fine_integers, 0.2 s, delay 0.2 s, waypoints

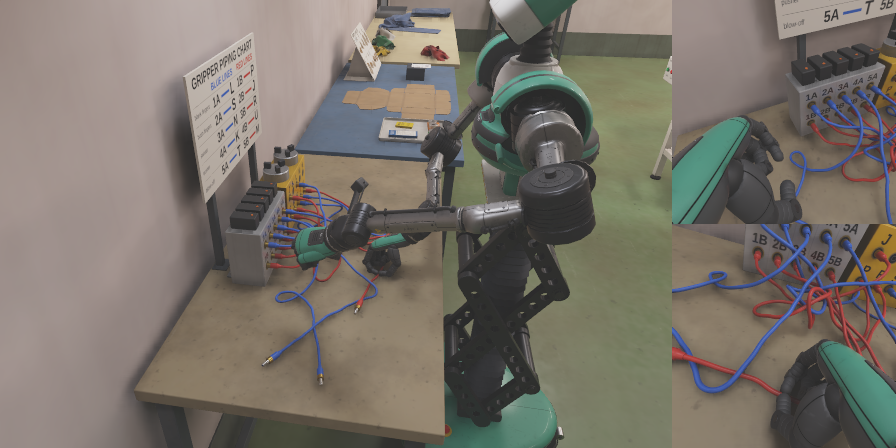R 317 139 -5, 11 33 -94, 95 -30 1, 0, tips 18 38 105, 19 53 107, 7 44 65, -10 40 58, -22 40 53. L 432 325 179, -1 -50 -87, -100 3 -1, 13, tips 17 -27 107, 17 -66 108, 7 -44 75, -10 -40 66, -21 -39 60. Base. Camera 231 1203 818, 16 -84 -53, -98 -18 0
31659,13854,-478,-23392,-17254,-4268,0,1827,3828,10537,1910,5345,10717,671,4380,6511,-984,4044,5795,-2152,4050,5256,43214,32531,17881,18975,-19642,5139,1302,1709,-2707,10664,1726,-6635,10802,664,-4383,7458,-1023,-4036,6552,-2117,-3897,5987,0,0,0

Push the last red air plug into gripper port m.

29635,9596,-192,-23394,-17245,-4112,0,1921,5224,9827,2160,4024,10010,673,4481,6189,-981,4175,5522,-2130,4091,5183,43225,32424,17964,19069,-19580,5123,1356,1721,-2721,10681,1704,-6617,10799,663,-4386,7470,-1032,-4028,6515,-2121,-3930,5925,-6,-62,-1
